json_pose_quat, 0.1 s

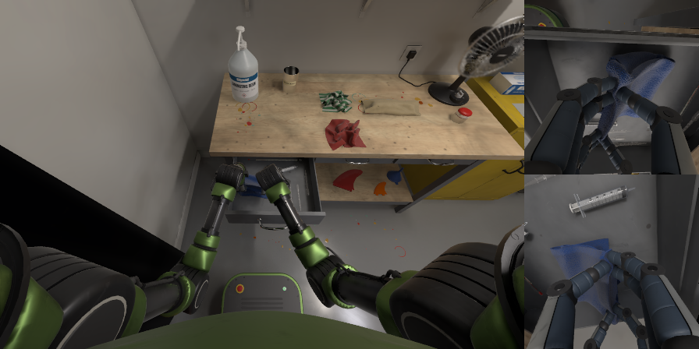R 514 -20 848, 0 8 -100, -98 19 2, 0, tips 0 -10 144, 12 3 147, -12 5 147. L 534 89 847, 5 -8 -100, 100 -6 5, 0, tips 0 14 143, 12 -3 146, -12 -1 147. Base. Head 0 58. Camera 102 0 1645, 53 0 -85, 0 -100 0
{"right": {"position": [0.514, -0.020, 0.848], "rotation": [0.025, -0.635, 0.771, 0.032], "gripper": 0.000, "thumb": [0.000, -0.010, 0.144], "index": [0.012, 0.003, 0.147], "middle": [-0.012, 0.005, 0.147]}, "left": {"position": [0.534, 0.089, 0.847], "rotation": [0.046, 0.728, 0.684, -0.011], "gripper": 0.000, "thumb": [0.000, 0.014, 0.143], "index": [0.012, -0.003, 0.146], "middle": [-0.012, -0.001, 0.147]}, "base": [0.000, 0.000, 0.000], "head": [0.001, 1.013]}

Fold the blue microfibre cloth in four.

{"right": {"position": [0.525, -0.023, 0.861], "rotation": [0.024, -0.635, 0.772, 0.032], "thumb": [0.000, 0.020, 0.125], "index": [0.012, -0.024, 0.131], "middle": [-0.012, -0.021, 0.131]}, "left": {"position": [0.546, 0.087, 0.861], "rotation": [0.045, 0.728, 0.684, -0.010], "thumb": [0.000, -0.013, 0.128], "index": [0.012, 0.021, 0.131], "middle": [-0.012, 0.024, 0.130]}}
